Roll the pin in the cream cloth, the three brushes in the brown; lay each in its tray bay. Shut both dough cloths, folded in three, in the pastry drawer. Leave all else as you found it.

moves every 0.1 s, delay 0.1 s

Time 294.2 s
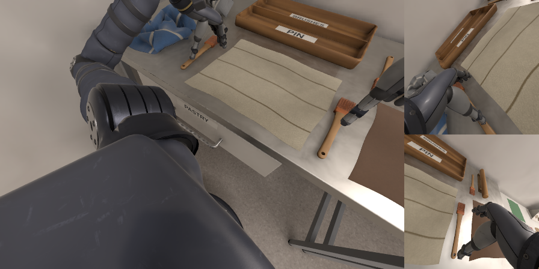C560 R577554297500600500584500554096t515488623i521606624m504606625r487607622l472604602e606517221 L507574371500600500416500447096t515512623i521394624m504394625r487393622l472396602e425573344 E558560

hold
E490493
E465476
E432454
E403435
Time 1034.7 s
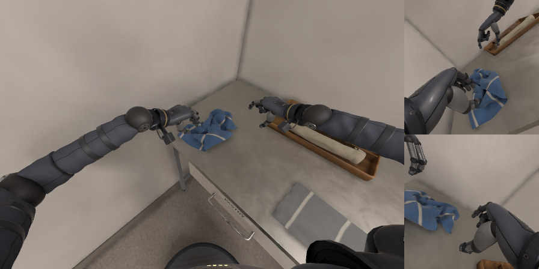C549 R557609372475589537456456578048t515503624i515587625m506543575r490540566l479539560e632565276 L491611358528593525431537437027t515474624i521432626m504432625r487431622l472429610e397588284 E492549

R481497512494515500500t500512500i500488500 L487507513497503504500
R481497512494515500500t500511500i500489500e480515527 L488507512497503504500
R481499512494514499500t500509500i500493500e478512528 L488508511497502504500
R481499511494514499500t500509500i500495500e476511528 L489508511497502504500
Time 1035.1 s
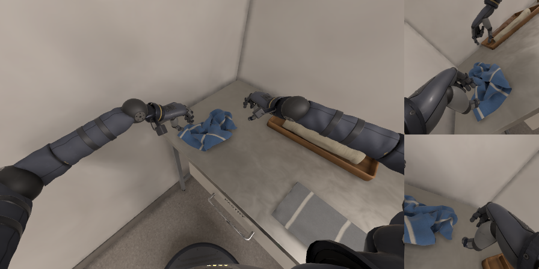C549 R549608378483593533476464590025t515517624i515571625m506543574r490540566l479539560e625573287 L485614364523595520427530439027t515474624i521432626m504432625r487431622l472429610e397584286 E492549

R481500510494514500500t500499500i500499500 L491508510496503504500
R481500510494514500500t501506499i501490498m500500499r500500499l500500499 L493509508496503504500
R481500509494514501500t500503500i500498500m500501500r500501500 L494509507497503504500
R482501508494514502500t500505500 L494508507498503504500
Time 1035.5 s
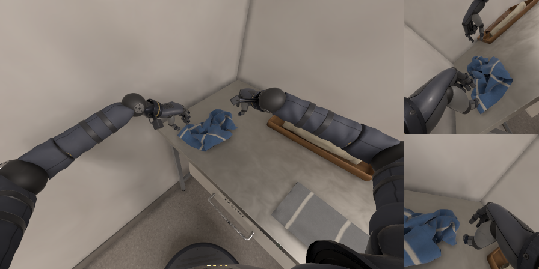C549 R541608383489596527496472596017t515522624i516566625m506543574r490540566l478539560e613578299 L480618368518597513423522441027t515474624i521432626m504432625r487431622l472429610e400583289 E492549

R482502508495514503500t499501500i499502501r500500501 L494508507498503505500
R482504507495514503500t500511497i501489497m500500498r500500498l501501499 L495509506497503505500
R482507507494514503500t500502500i499500500m500499500r500499500l501500500 L496510505497503504500
R482508506494514504500 L496510505497503504500
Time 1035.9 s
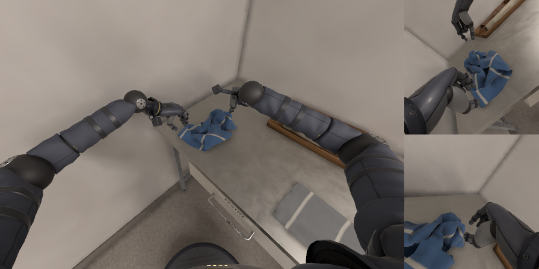C549 R533609386490597521518481597010t515528624i516562625m506544574r490540566l478539559e601581308 L478622371512599508419514444027t515474624i521432626m504432625r487431622l472429610e403582292 E492549

R482509505495514504500m500500501r500500501l500500501 L496511505497503505500
R482510505495514504500 L497511505497503505500
R482511504494514504500e471502512 L498511504498503504500
R483512504494513503500i500501500 L499511503498503504500
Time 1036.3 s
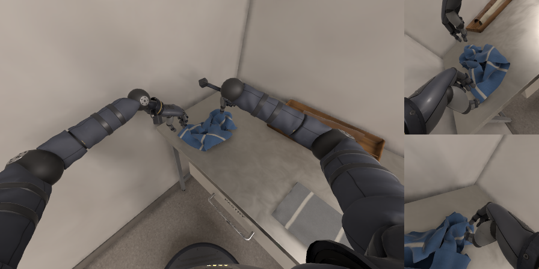C549 R525613388488598515539491592010t515529624i515564625m506543574r490540566l479539560e587584314 L476627373505600503415506447027t515474624i521432626m504432625r487431622l472429610e408581295 E492549

R486510503496511503500 L499509502498502503500
R489507501497508502500 L500506501498501502500
R495503500
L501500499500500501500
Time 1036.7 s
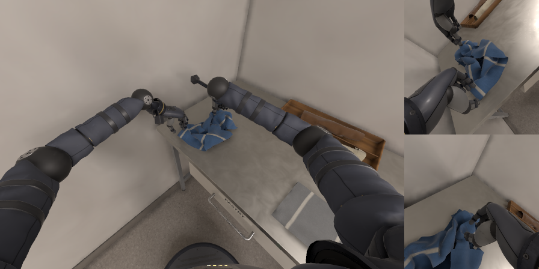C549 R518617389486599510554500584011t515529624i515565625m506544574r490540566l479539560e577585317 L475631374501600500413501450027t515474624i521432626m504432625r487431622l472429610e411581297 E492549

R501500500
hold
hold
hold
R500500500
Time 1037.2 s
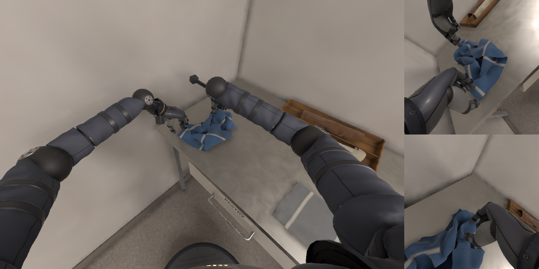C549 R518617389486599509554500584011t515529624i515565625m506544574r490540566l479539560e577585318 L475631373500600500413500450027t515474624i521432626m504432625r487431622l472429610e411581297 E492549

L500500500
R500500501
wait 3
L500501500500501500500
L500503500
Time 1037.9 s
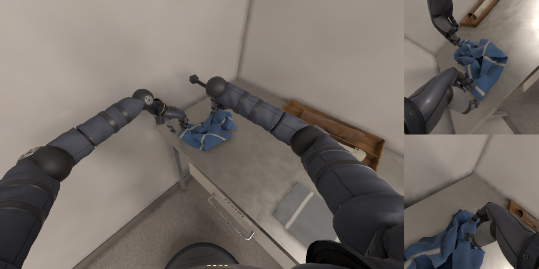C549 R518618390486599509554500584011t515529624i515565625m506544574r490540566l479539560e576585318 L475631374500600500413500450027t515474624i521432626m504432625r487431622l472429610e411581297 E492549

L501506500500502500500
L501507500500503500500
L501507500
L500507501500502500500
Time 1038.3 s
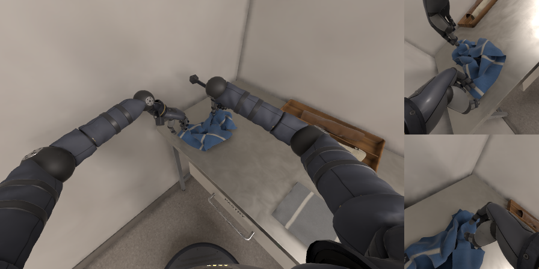C549 R518617390486599509554500584011t515529624i515565625m506544574r490540566l479539560e577585318 L476633374500600500412500453027t515474624i521432626m504432625r487431622l472429610e413582297 E492549

L501508501500503500500
L501507500500502500500
L501507500500502500500
L501507500501502500500
